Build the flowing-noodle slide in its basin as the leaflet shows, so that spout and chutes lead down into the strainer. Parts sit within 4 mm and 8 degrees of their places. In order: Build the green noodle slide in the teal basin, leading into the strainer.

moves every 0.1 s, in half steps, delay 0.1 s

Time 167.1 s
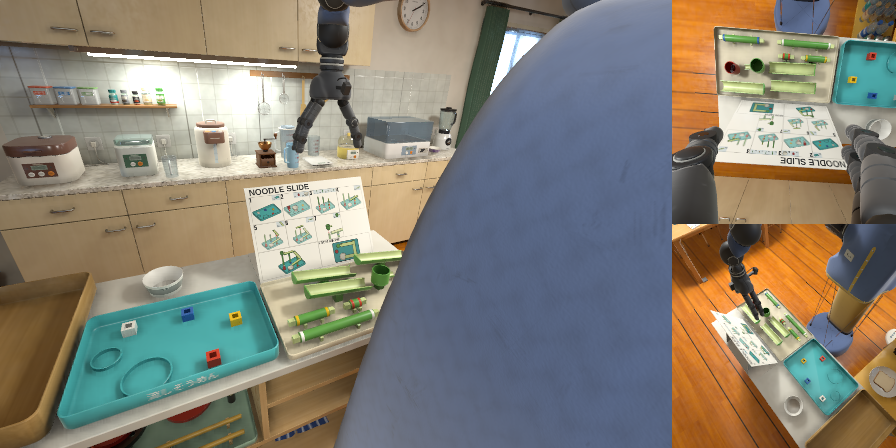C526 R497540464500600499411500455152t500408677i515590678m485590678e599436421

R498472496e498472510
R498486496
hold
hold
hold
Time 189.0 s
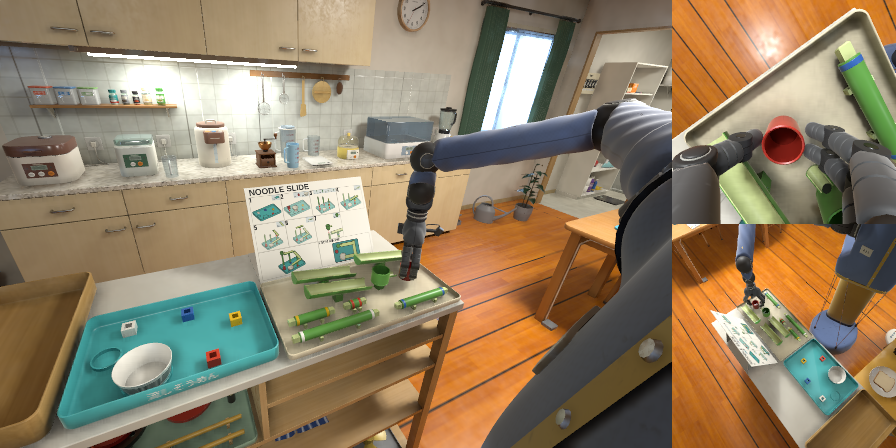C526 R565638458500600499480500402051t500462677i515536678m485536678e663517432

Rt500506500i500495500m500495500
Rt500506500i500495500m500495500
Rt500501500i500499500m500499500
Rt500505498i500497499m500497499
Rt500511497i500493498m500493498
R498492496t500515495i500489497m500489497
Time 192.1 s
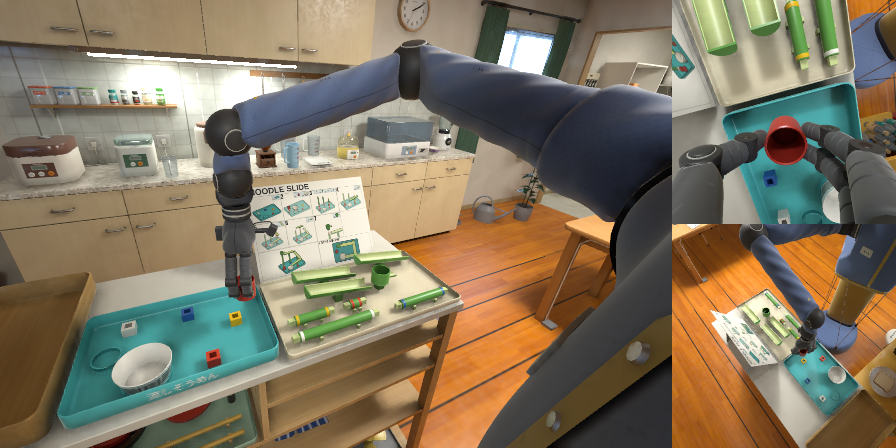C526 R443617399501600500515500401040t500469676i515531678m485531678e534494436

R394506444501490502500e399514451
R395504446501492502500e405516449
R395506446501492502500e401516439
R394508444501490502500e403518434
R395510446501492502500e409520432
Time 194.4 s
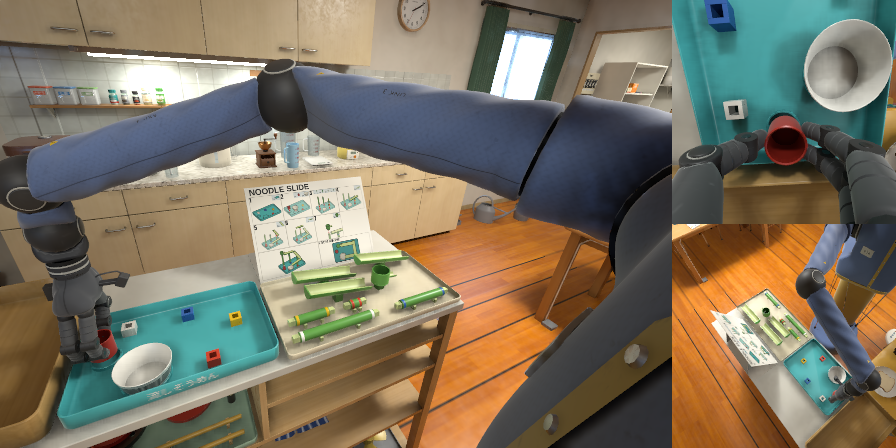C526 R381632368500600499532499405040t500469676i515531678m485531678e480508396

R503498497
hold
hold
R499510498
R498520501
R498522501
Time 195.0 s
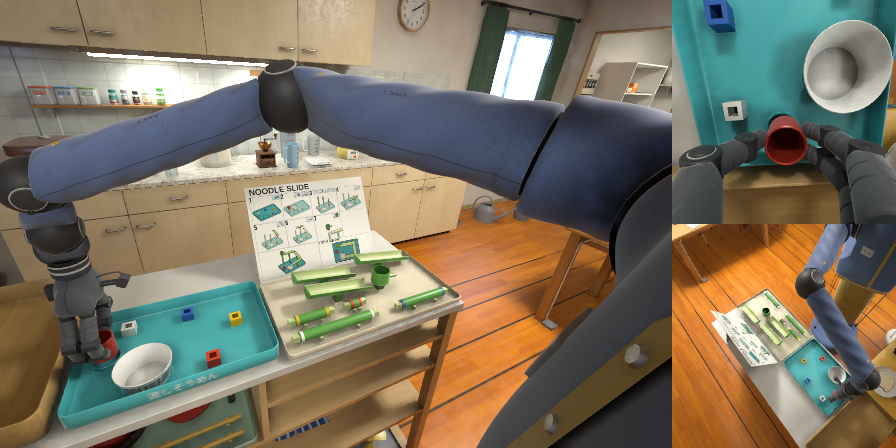C526 R381634368500600499532499405040t500469676i515531678m485531678e480510396

R498518501
R499514498
R501512497
R503512497
hold
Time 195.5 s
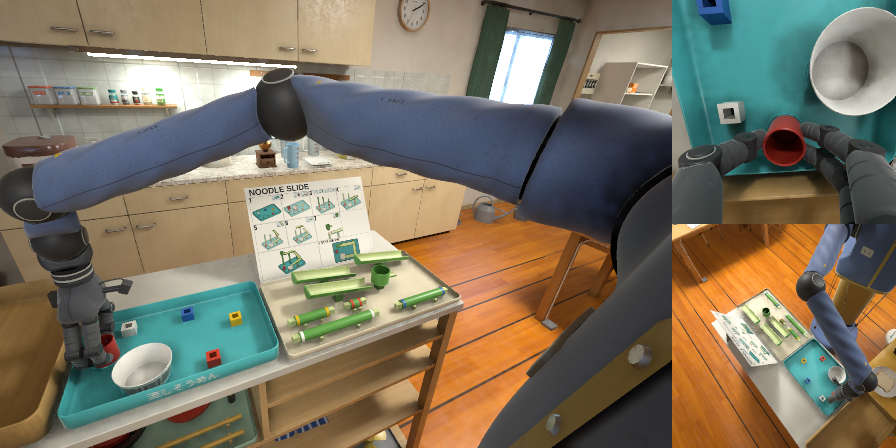C526 R380638369500600499532499405040t500467676i515530677m485530677e479512396

hold
hold
R503496497
R503486497
R503480497
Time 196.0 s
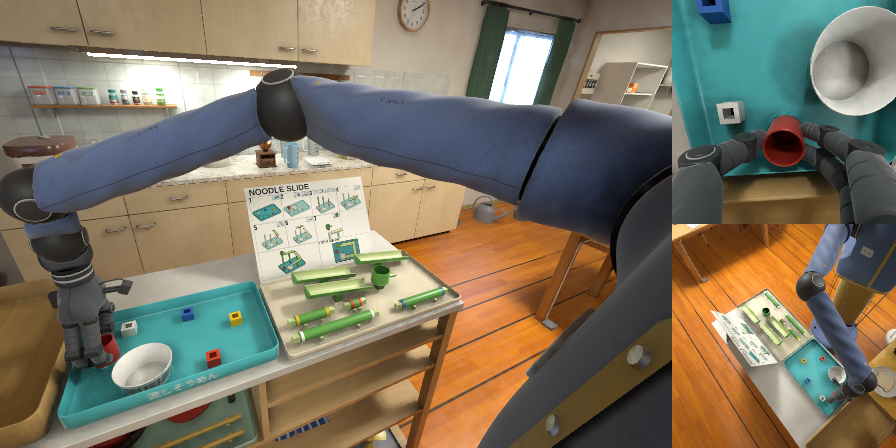C526 R380637369500600499532499405040t500468676i515530677m485530677e479512396

R502474495
R501482497
R499492498
hold
hold
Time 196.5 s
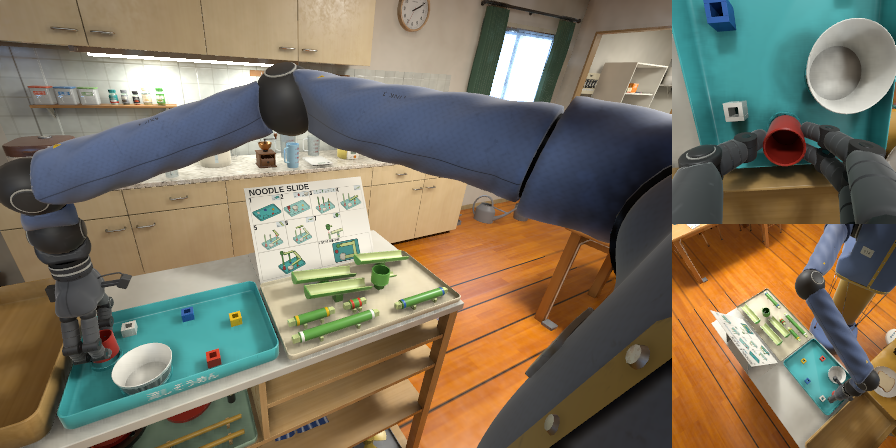C526 R380634369500600499532499405040t500468676i515530677m485530677e480510396

hold
hold
R503508497505500507500e505504507
R503518497508500514500e515508520
R500518496505500511500e511514515
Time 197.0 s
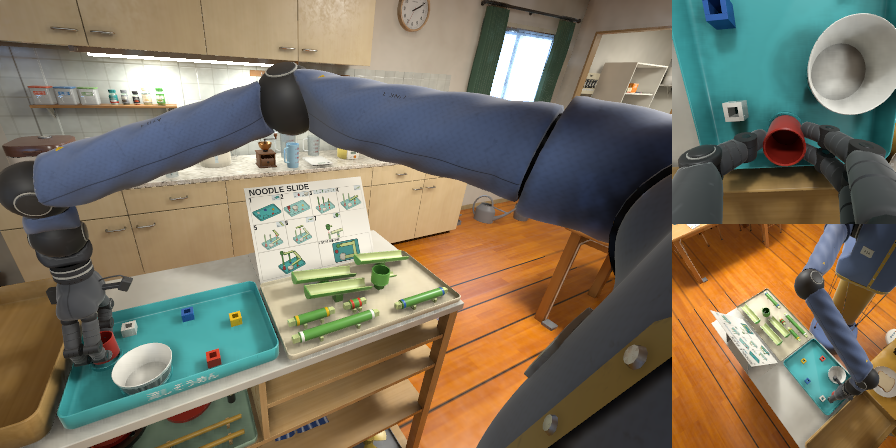C526 R381636369495600503532504405040t500468676i515530677m485530677e482510399

R500514496e502516504
R501512497501500502500e497510497
R499508498e497510497
hold
R501500497
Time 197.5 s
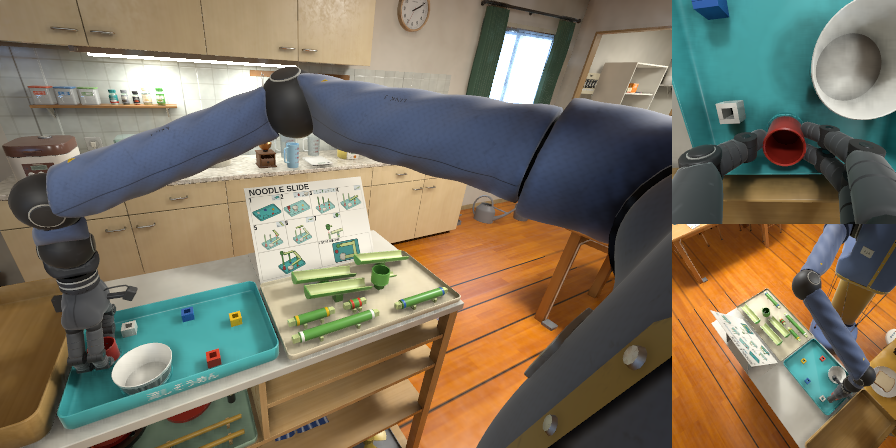C526 R380639369493600503532505405040t500468676i515530677m485530677e482511400

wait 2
Rt500507498i500495499m500495499
Rt500499500i500499500m500499500
Rt500498500i500502500m500501500
Rt500498500i500503500m500503500
Rt500497500i500504500m500504500
Rt500495500i500506500m500506500
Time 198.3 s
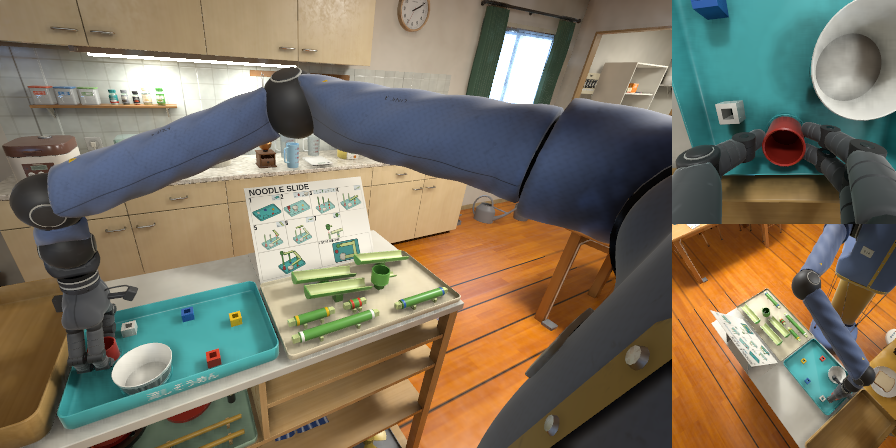C526 R380639369493600503532505405045t500465677i515532677m485532677e482512400

hold
Rm500504501
Ri500502501
hold
R501496497
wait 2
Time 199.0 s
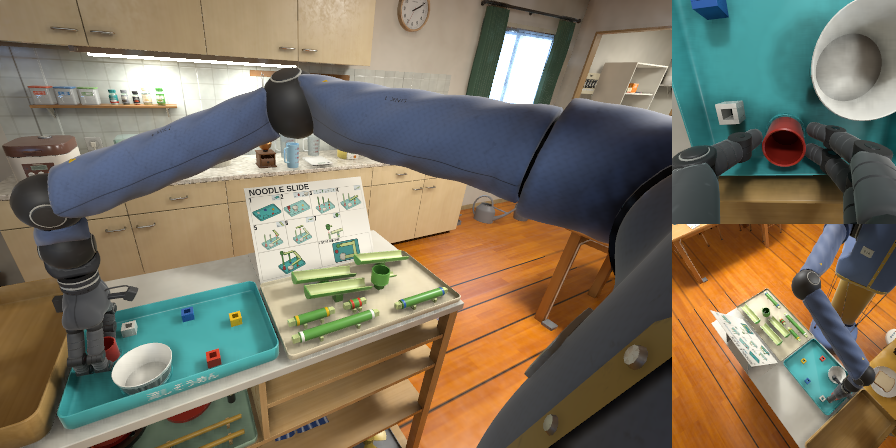C526 R381639369492600503532505405056t500460676i515539678m485539678e482511400

hold
R500490496
R500478496
R503466497
R505456496
R503462497
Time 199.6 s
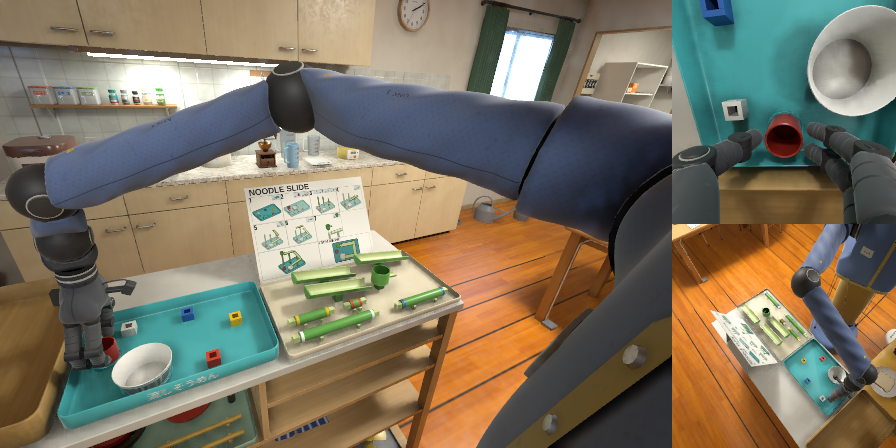C526 R381633369492600503532505405056t500460676i515539678m485539678e484507401

R501480497
hold
hold
hold
R525484503t500508500i500491500m500491500
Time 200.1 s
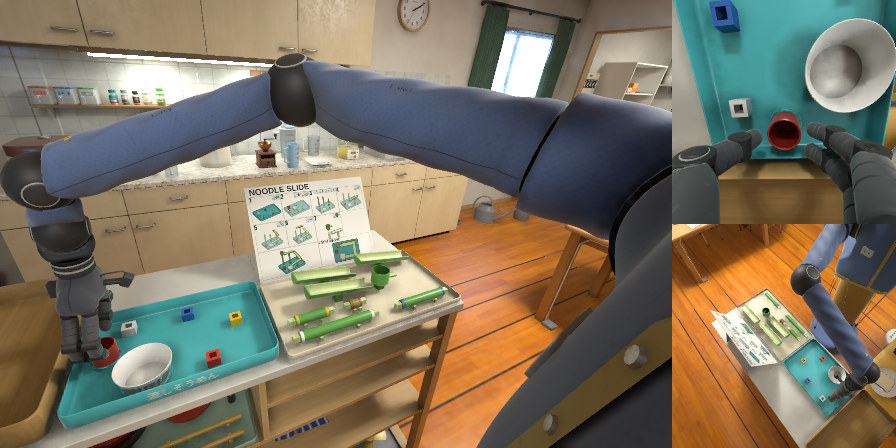C526 R381630369493600503532505405056t500460676i515539678m485539678e484506401

R554472510498498501500t500512500i500488500m500488500
R579468519496498502500t500508500i500493500m500493500
R599474524496498500500t500504499i500496499m500496499e578478572
R611482527496498500500t500503500i500496500m500496500e587480574
R613486527494496500500t500504499i500496499m500497499e594490574
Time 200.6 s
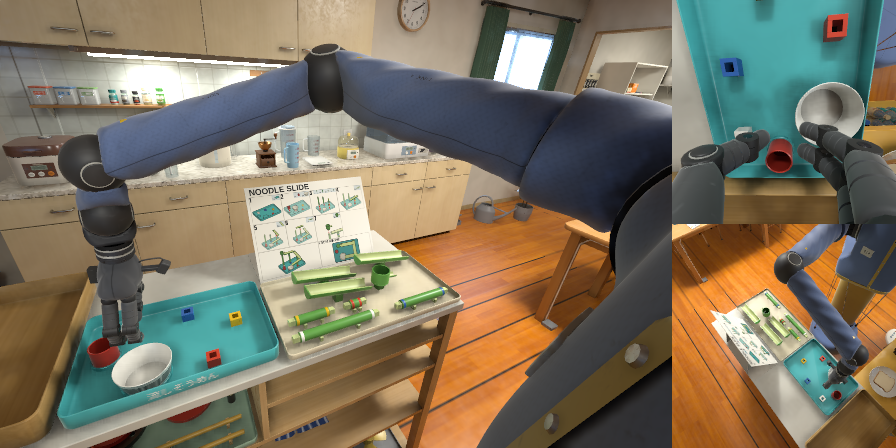C526 R404624374491600501534504406035t500471676i515528678m485528678e503499418

R613492527493496499500t500508498i500493498m500494498e596498570
R613494527495498498500t500501500i500499500m500499500e596500564
R615494526495498498500t500504500i500497500m500496500e601498560
R616494528496496500500t500498501i500501501m500502501e606500556
R616496528496496500500t500498501i500501501m500501501e611506553
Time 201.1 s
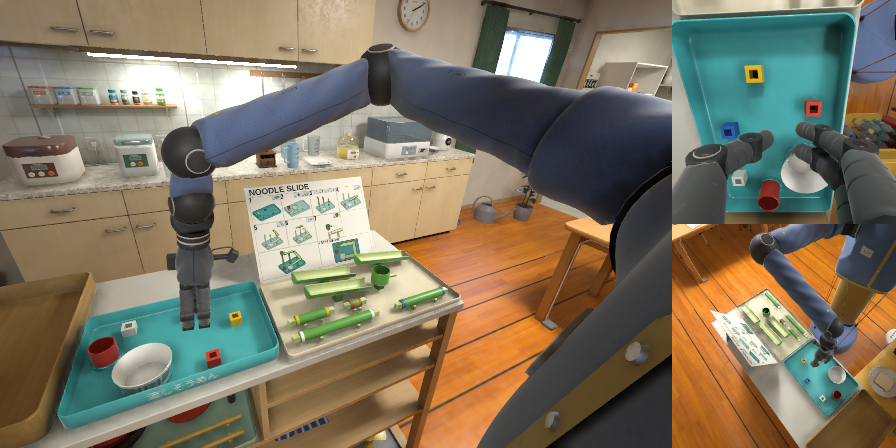C526 R435622382489599496537500407025t500476676i515524677m485524677e532497436

R616496528493498499500e612506546
R614498529493498499500e614504539
R613500527496496500500t500499500i500501500
R615500526496496500500
R615500526495498498500
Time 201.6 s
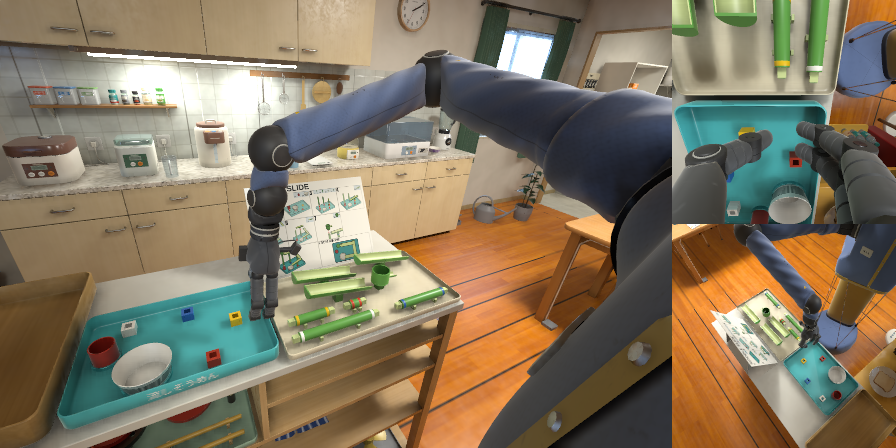C526 R467622390488599491539496408030t500473676i515525678m485526678e566499447

R613500527496498500500e629512518
R614502529496498500500e635512511
R613504527496498500500e637518506
R613508527496496500500e636522498
R610510526496496500500e637522491
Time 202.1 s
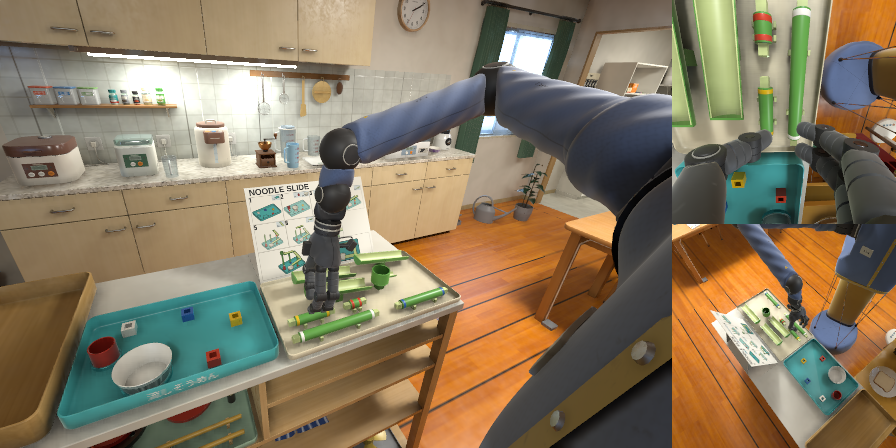C526 R499623398487598486542493409030t500473676i515526678m485526678e603502450

R606512525496498500500
R594512522496498500500
R581514518496498500500
R561516511
R540516507
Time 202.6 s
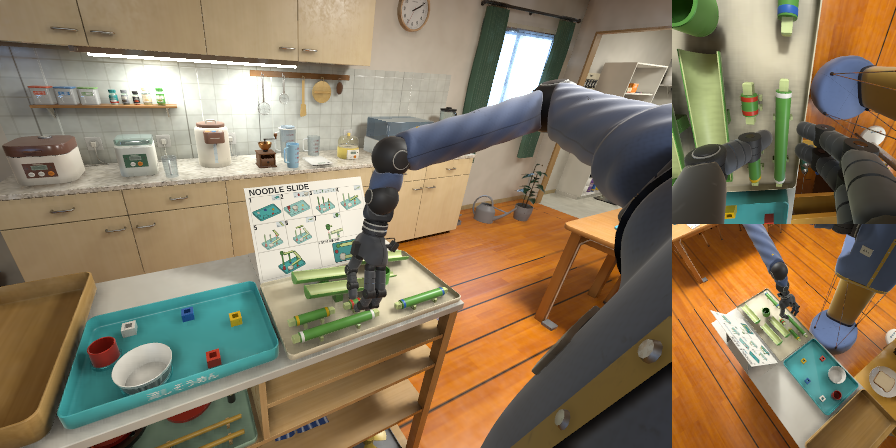C526 R523627404486597482543490410030t500473676i515526678m485526678e634510444

R519514503
R506510500
R501506497
hold
hold
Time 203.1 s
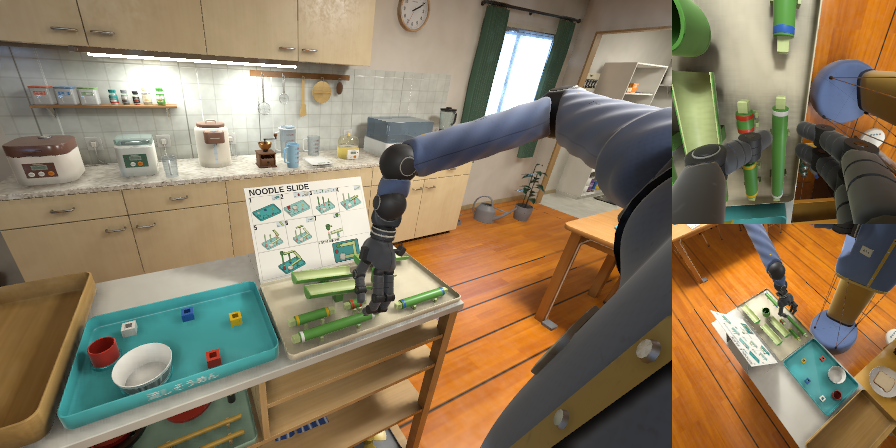C526 R526630405487598482543489410030t500473676i515526678m485526678e636512444

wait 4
R497498497
hold
hold
hold
R487510490508498503500e489496505
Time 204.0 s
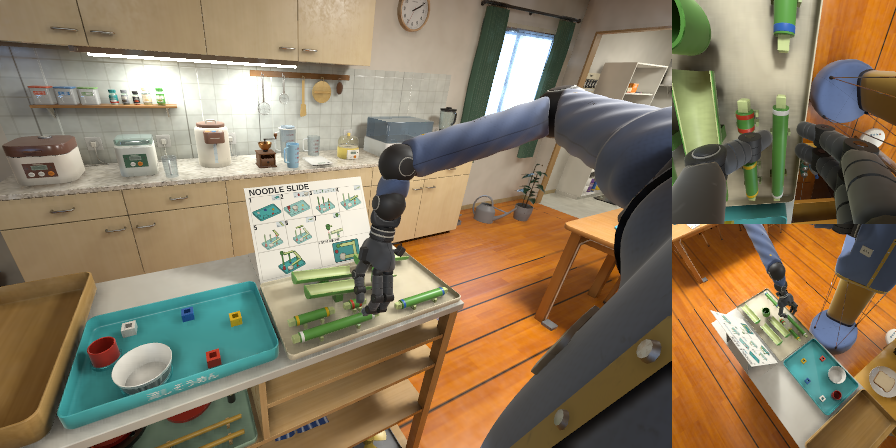C526 R526631405487598482543489410030t500473676i515526678m485526678e636512444

R474524485514498507500e473502509
R477532486513500505500
R485534491510500504500
R493528494
R500518496
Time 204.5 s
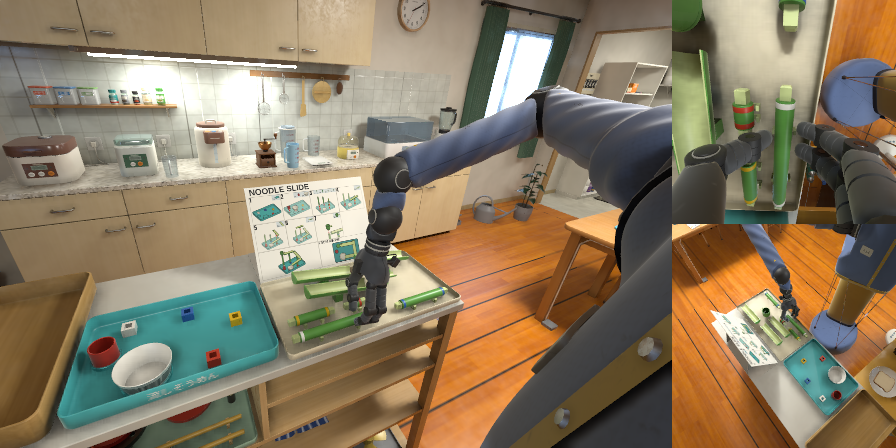C526 R521639403484598491544499410030t500473676i515526678m485526678e628514446

R501506497
hold
hold
Rt500504500i500496500m500494500
hold
Rt500504500i500495500m500494500
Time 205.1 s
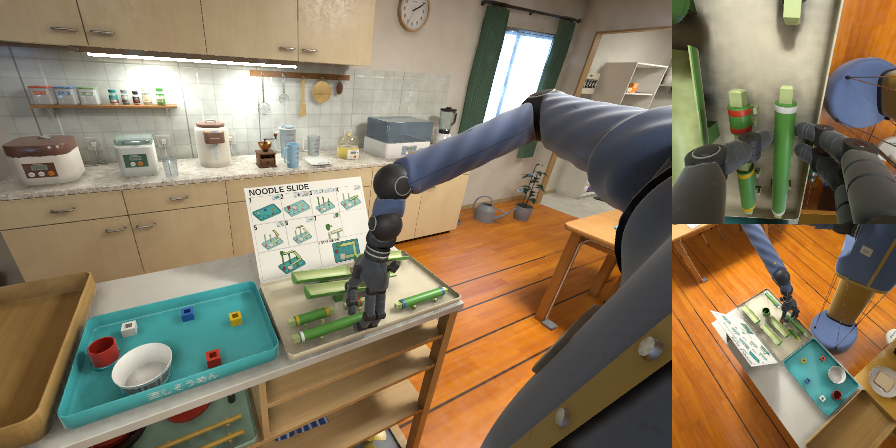C526 R521640403483598491544500410026t500475676i515523678m485523678e628514446

Rt500499500i500495500m500498500
Rt500505498i500497499m500496498
Rt500515494i500490496m500489495
Rt500524490i500484493m500482493
Rt500524490i500483493m500481493
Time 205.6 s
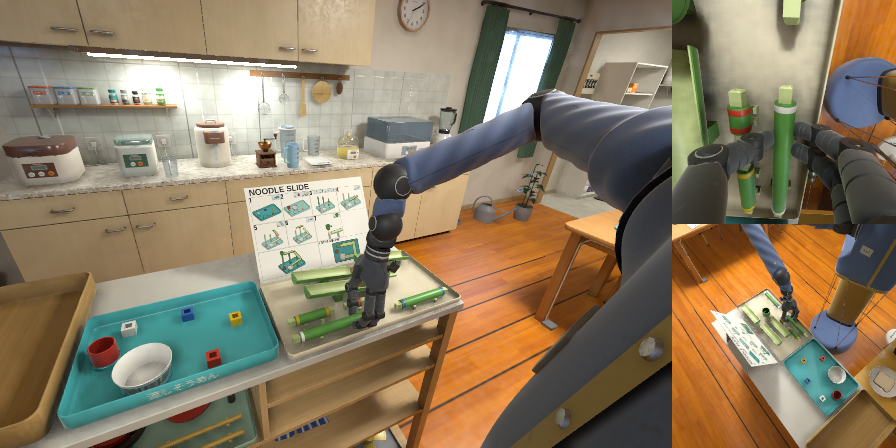C526 R521640403483598491544500410020t500478676i515520677m485520678e628514446

R498486496i500483493
R497466497500502500500
R476448495496514500500
R445442493492532501500e463472505
R416442490487548501500
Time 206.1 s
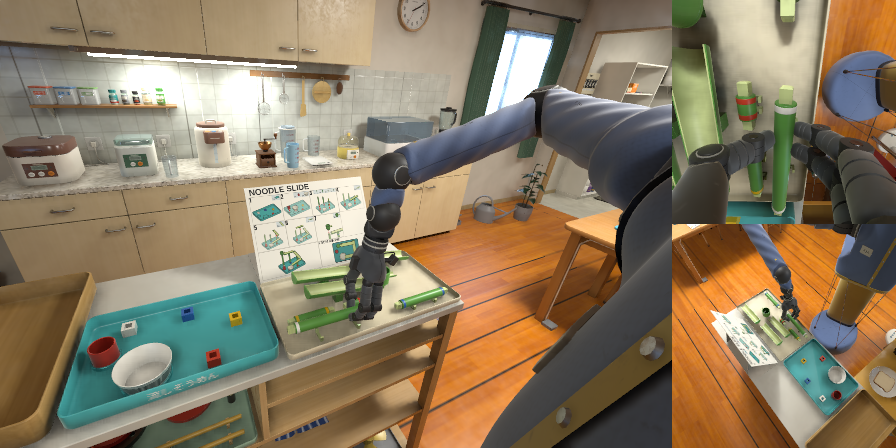C526 R515631402481598491533497406019t500478676i515520677m485519678e625510447

R402446489481560501500
R398452488477564503500
R395454487474566506500e453494507
R393454488473566507500e459496506
R393454488468564507500e463506505
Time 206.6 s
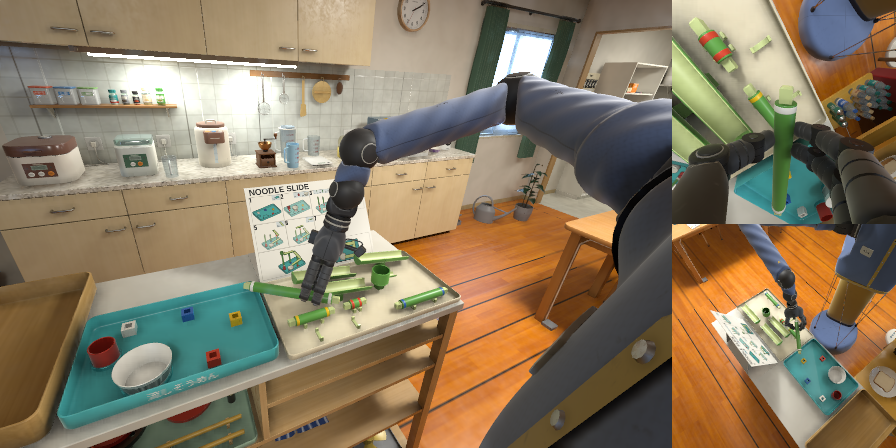C526 R486618400472595484473476407019t500478676i515520677m485519678e607505450

R393456488464564508500e471514503
R391458489463562509500
R393460488460560508500
R393462488456560508500
R394464490453558507500e478538505
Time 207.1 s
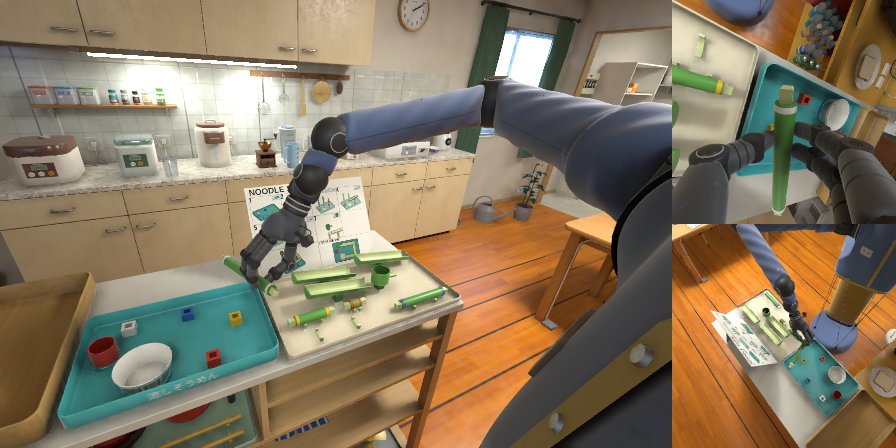C526 R455607396455585472430447452019t500478676i515520677m485519678e596511451

R394464490451554507500e478540505
R396464489448552506500e478548505
R398468490446550505500
R398470490441546505500
R398470490440544506500
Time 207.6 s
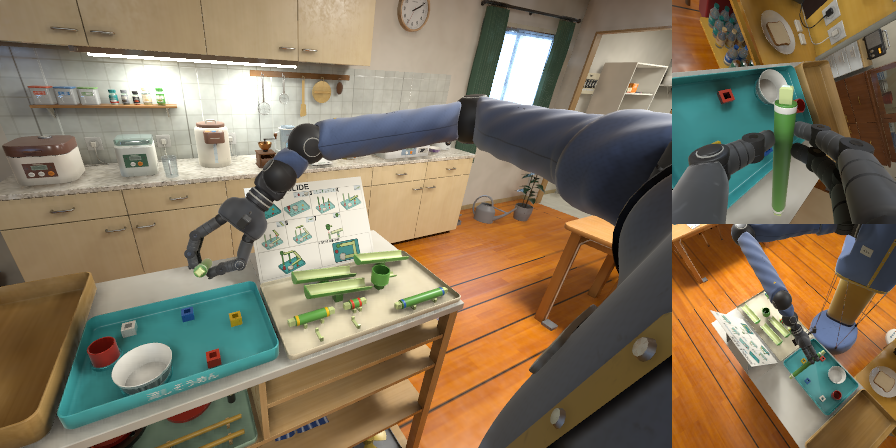C526 R425598394437566460423439520019t500478676i515520677m485519678e585523451

R397472491439540504500e465576495
R398474490436536503500e462578492
R400476489434532502500e458590487
R403478491432530502500e460600482
R410482492434526502500e460600478
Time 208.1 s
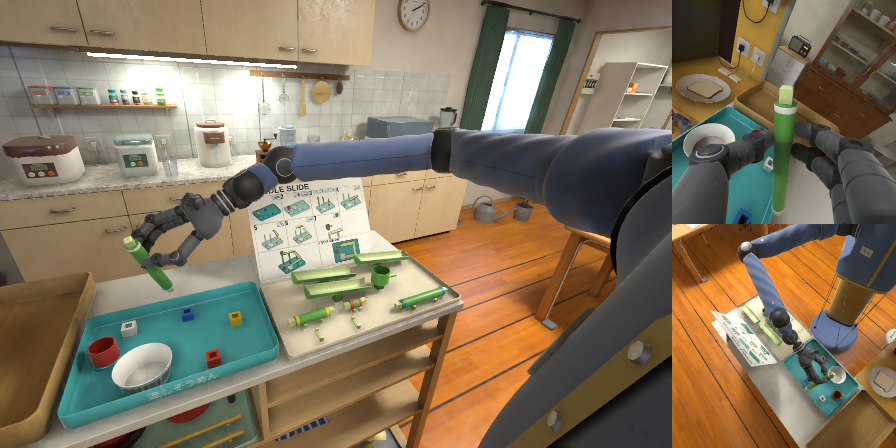C526 R396590391423539450438471573019t500478676i515520677m485519678e572544449

R423490491438520502500e461594475
R440498492453514502500e466580475
R458510494473508503500e476560480
R477514497488506503500
R492512497
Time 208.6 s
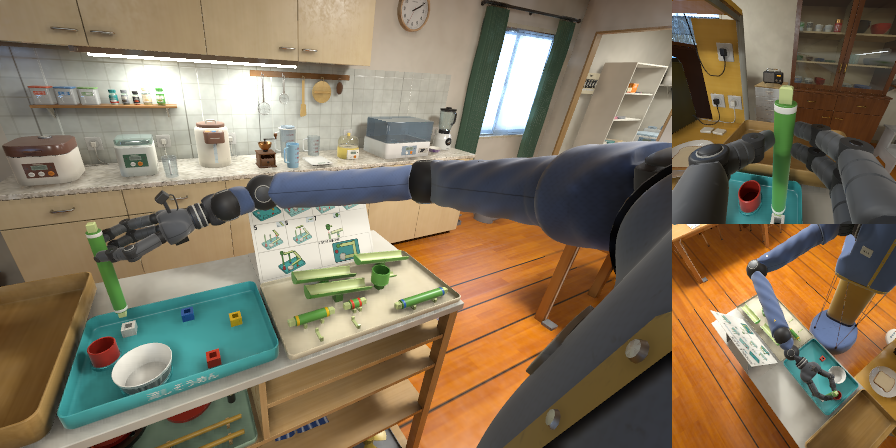C526 R381590390417520448447501585019t500478676i515520677m485519678e563560443

R501508497
R501504497
R499502498
hold
hold
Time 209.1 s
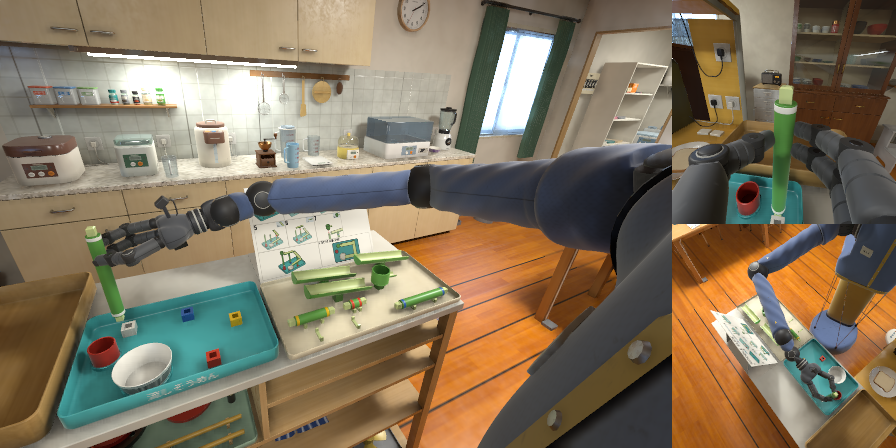C526 R381592390417519448447501585019t500478676i515520677m485519678e563562443

R501496497
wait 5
R500498496
hold
hold
hold
R503498497
R503504497
R504508498
R504508498
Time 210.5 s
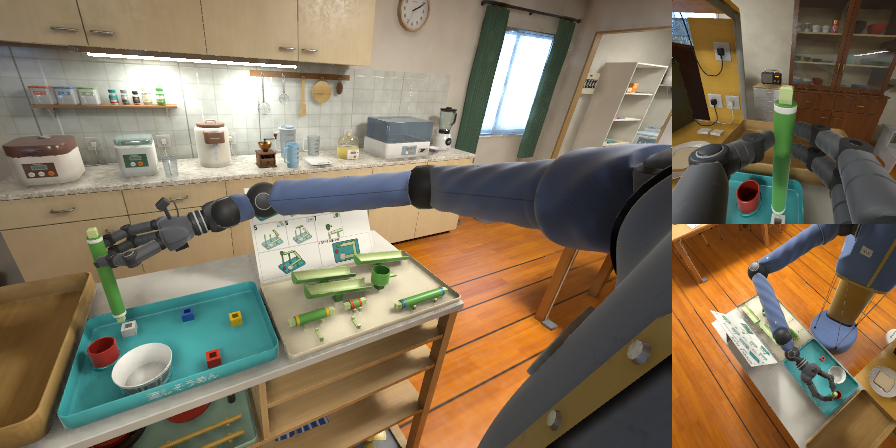C526 R381593390417519448447500585019t500478676i515520677m485519678e563563443

R504506498502498499500
R504508498
R504508498
R504508498
R503508497
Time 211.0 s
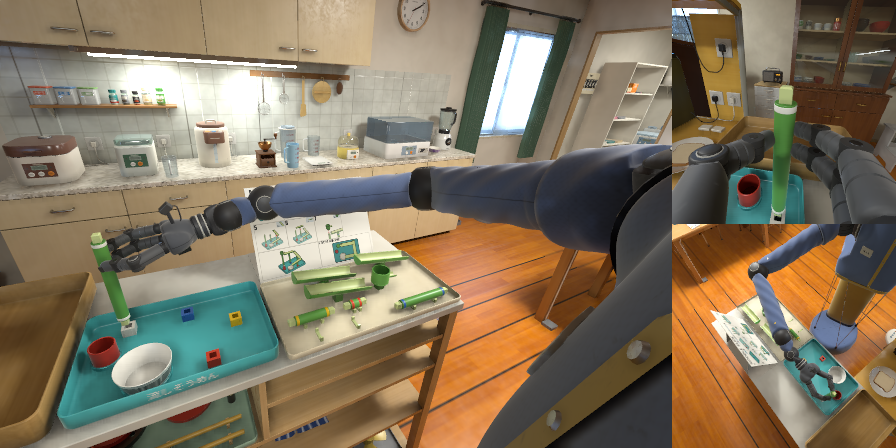C526 R382596390417520448447500585019t500478676i515520677m485519678e564564443

R503508497
R501508497
R499510498
R500510496e496500500
R500508496e497500499
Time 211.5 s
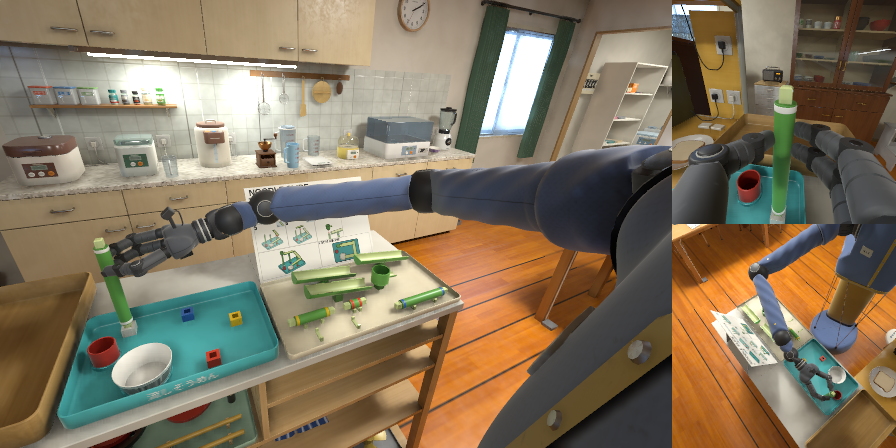C526 R383599390417520448447500585019t500478676i515520677m485519678e564565442

R500506496
R500510496
R501510497
R499508498
hold
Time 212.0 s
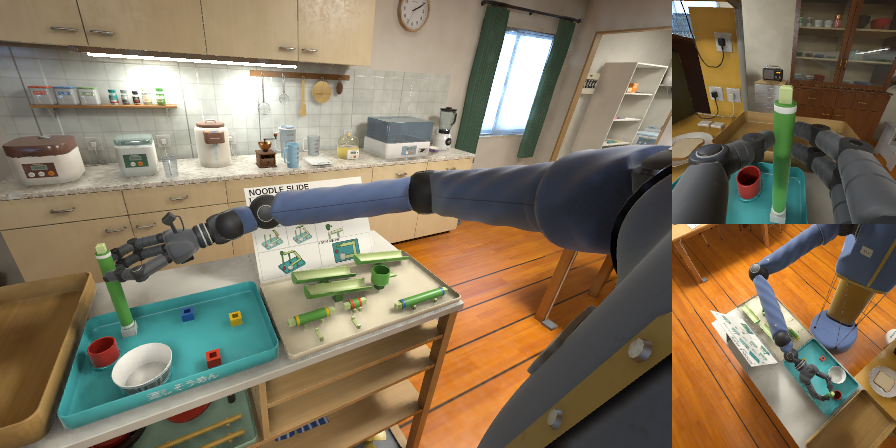C526 R383602390417520448447500585019t500478676i515520677m485519678e564566442

R500504496
hold
hold
R499498498500500500500
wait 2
R500498496
R501496497
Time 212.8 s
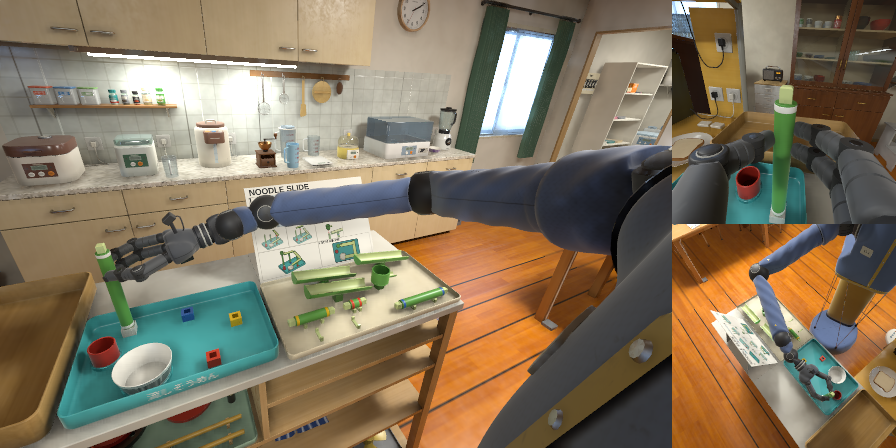C526 R383602390417520448447500585019t500478676i515520677m485519678e564566442

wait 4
Rt500513495i500490496m500490496
Rt500501500i500499500m500499500
Rt500499500i500501500m500501500
Rt500498500i500502500m500502500
Rt500498500i500502500m500502500
hold
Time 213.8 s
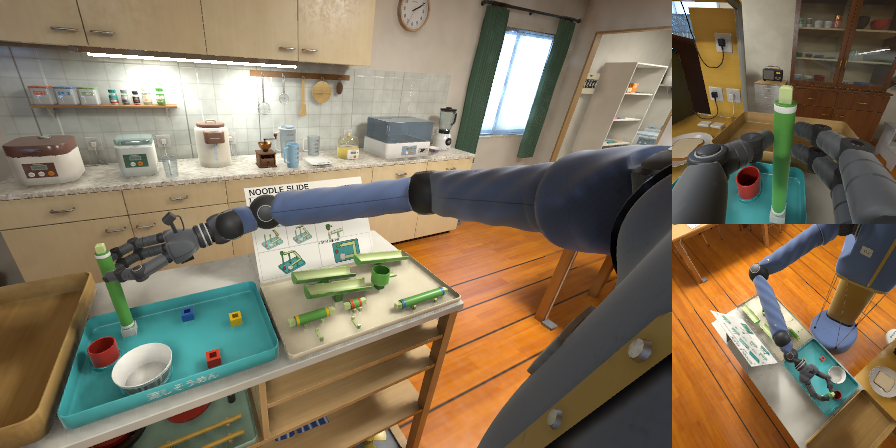C526 R383601390417520448447500585025t500475676i515522678m485522678e564566442

Rm500501500
Ri500502500m500503500
R508496499502500499500
R526490504t500499500i500502500
R551488513511498500500
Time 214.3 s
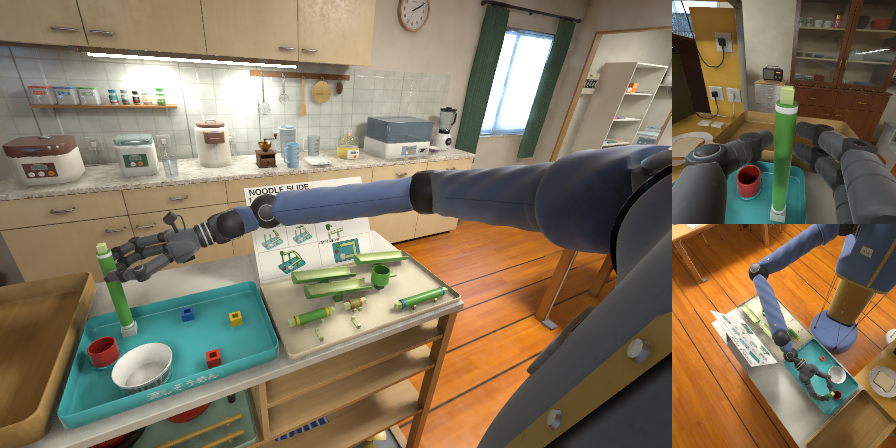C526 R385601391417520448447499585028t500474676i515524678m485525678e567565443

R582490520528492499500m500501500e563448526
R602494522543486499500e573422530
R611500521555480501500e576414527
R614504518559474501500e574416521
R616506519558472500500e570416516
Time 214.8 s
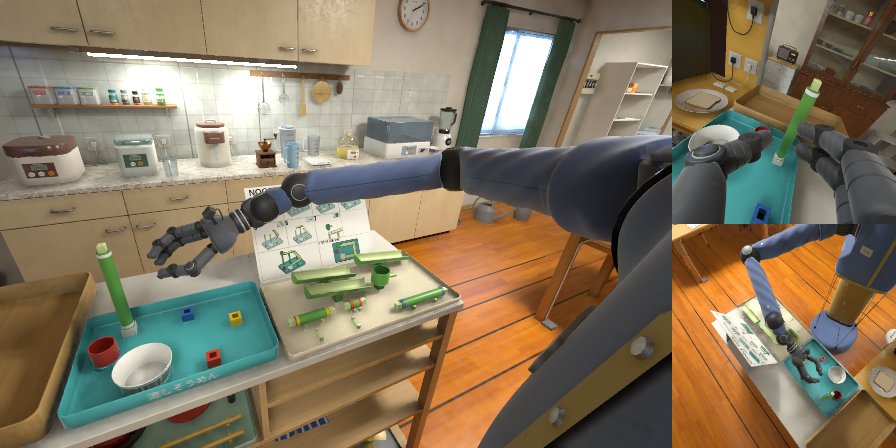C526 R413601397423540450437465569029t500473676i515525678m485525678e588546449

R616508519556470498500e567418511
R616508519556466498500
R616510519554462499500
R616510519551462498500
R616510519549460499500e561444496
